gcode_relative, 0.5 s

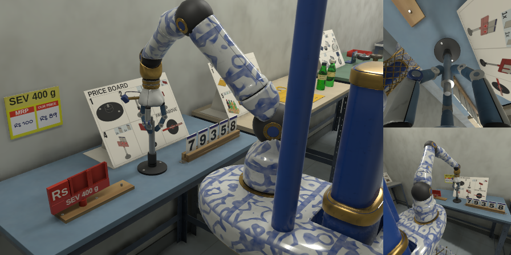R 544 -36 160, 0 0 -100, 48 -88 0, 16, tips 0 -16 146, 14 8 147, -14 9 147. Base. Camera -352 843 664, 59 -72 -37, -77 -64 2

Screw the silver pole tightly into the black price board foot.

G91 G1 X0.9 Y0.3 Z-0.3 A0.1 B0.4 C-55.2 S1.1
